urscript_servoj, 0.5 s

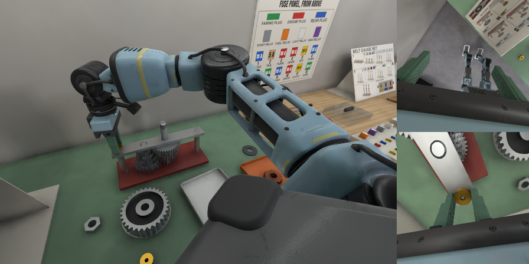R joints 128 35 -108 72 -76 85 -12, 609 -272 132, 0 -1 -100, -73 69 0, 29. L joints 5 144 44 95 141 -94 37, 425 260 398, 0 0 -100, 0 -100 0, 110. Torso joints 428. Base. Head -54 36. Camera 154 -71 494, 48 -65 -58, -81 -59 0
servoj([2.2410, 0.6067, -1.8883, 1.2499, -1.3287, 1.4785, -0.2130]) # right
rq_move(188) # right
servoj([0.0842, 2.5152, 0.7593, 1.6547, 2.4571, -1.6454, 0.6516]) # left
rq_move(0) # left
set_torso([0.428])
set_base([0.000, 0.000, 0.0000])
set_head([-0.9372, 0.6233])

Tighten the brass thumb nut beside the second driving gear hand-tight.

servoj([2.2804, 0.5947, -1.9715, 1.2576, -1.2824, 1.4250, 0.7896]) # right
rq_move(255) # right
servoj([0.0802, 2.5151, 0.7581, 1.6552, 2.4560, -1.6430, 0.6506]) # left
set_torso([0.429])
set_head([-0.9356, 0.6238])
